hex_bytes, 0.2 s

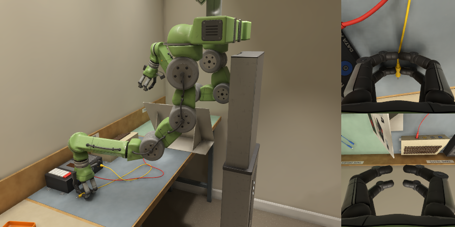R -158 305 1437, -37 91 21, -43 3 -90, 20, tips 18 -18 131, 18 18 131, -18 18 131, -18 -17 131. L -385 664 915, -1 100 0, 76 1 -65, 0, tips 19 6 129, 18 -6 129, -18 -10 129, -18 11 128. Base. Camera 660, -1 31 95, 100 2 0

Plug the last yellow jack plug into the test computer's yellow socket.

7FE804801800800800D858008008008008008008008008008008008008318486E080A8088C4FFF800800800800800800800800800800800800800800800
